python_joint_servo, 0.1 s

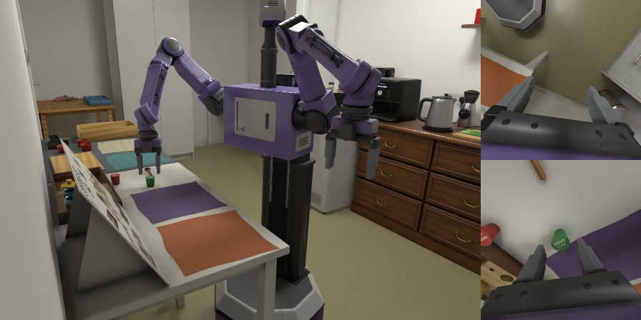R joints 157 36 5 126 -40 -42 -7, 424 -271 64, 9 11 -99, -76 65 0, 56. L joints 158 -14 -55 114 51 -79 -42, 348 477 234, 0 0 -100, 0 100 0, 94. Torso joints 658. Base. Camera 1108 788 503, -72 -63 -31, -66 75 1
right.servo_j([2.736, 0.624, 0.082, 2.197, -0.705, -0.729, -0.120])
right.gripper.move(0.056)
left.servo_j([2.749, -0.247, -0.955, 1.991, 0.892, -1.371, -0.724])
left.gripper.move(0.094)
torso.move(0.658)
base.move(0.000, 0.000, 0.000)

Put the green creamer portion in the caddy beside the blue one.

right.servo_j([2.667, 0.601, 0.077, 2.192, -0.761, -0.651, -0.117])
left.servo_j([2.750, -0.248, -0.956, 1.992, 0.892, -1.371, -0.725])
